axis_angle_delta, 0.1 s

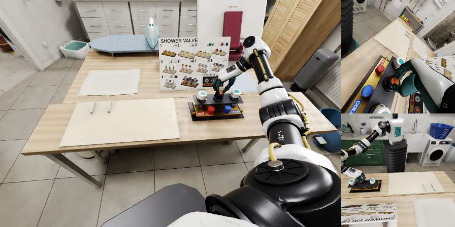R 436 -540 136, 2 -1 -100, 45 89 0, 16, tips 15 30 124, 23 61 125, 6 62 125, -10 40 66, -22 39 60. Base. Camera 74 -36 631, 55 -32 -77, -48 -88 2

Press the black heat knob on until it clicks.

position: -0.1 0.1 -2.2; rotation: 0.56 0.83 -0.06 1.0; gripper: 1.5; thumb: 0.0 0.1 0.0; index: 0.1 0.4 0.1; middle: 0.0 0.2 0.1; ring: 0.0 0.0 0.0; little: 0.0 0.0 0.0
base: 0.0 0.0 0.0
